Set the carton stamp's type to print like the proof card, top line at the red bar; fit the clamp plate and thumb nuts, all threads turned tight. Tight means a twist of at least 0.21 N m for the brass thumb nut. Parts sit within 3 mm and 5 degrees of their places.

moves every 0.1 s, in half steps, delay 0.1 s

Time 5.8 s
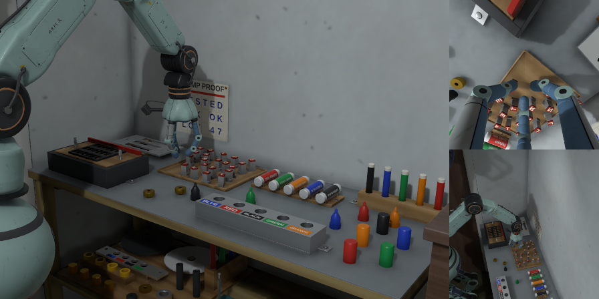C517 R471612615500600500550500587025t500479647i517510646m483510646e432491564

R499502502
hold
hold
R506500494
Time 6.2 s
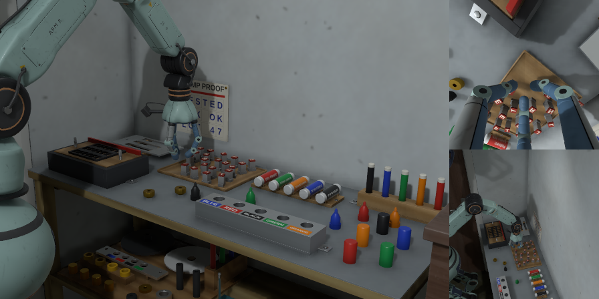C517 R471612615500600500550500587025t500479647i517510646m483510646e432492565

R509500489
R513500482
R518500478
R518500478
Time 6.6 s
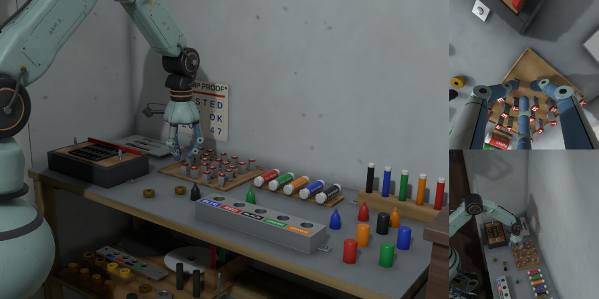C517 R473612613500600500550500587025t500479647i517510646m483510646e433492564

R513500482
R508500491
hold
R500500500
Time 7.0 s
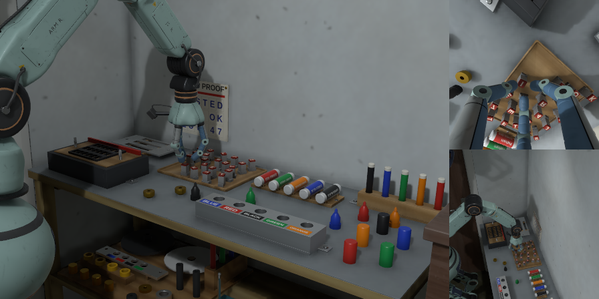C517 R476612610500600500550500587025t500479647i517510646m483510646e434491562

hold
hold
R496502495500502500500
R492506493
R493512496500502500500
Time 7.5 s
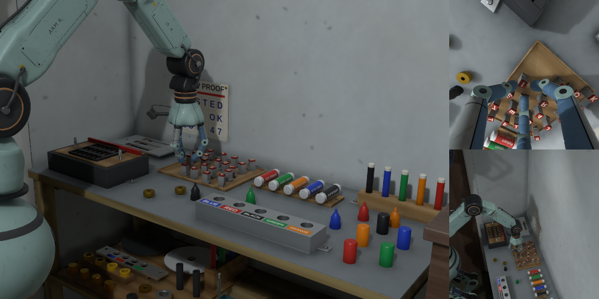C517 R475613609500600500551500586025t500479647i517510646m483510646e434491562

R498516499
R500520500
R500520500
R500514500
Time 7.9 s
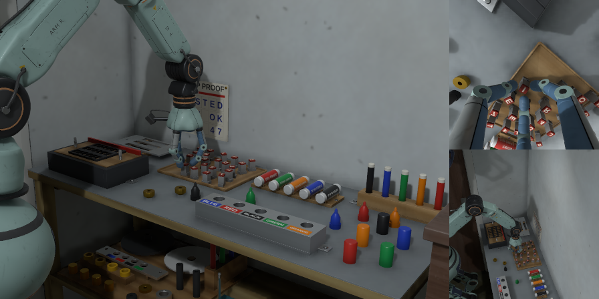C517 R475616609500600500551500586025t500479647i517510646m483510646e434492563

R500508500
hold
hold
Rt500505500i496498500m504498500
hold
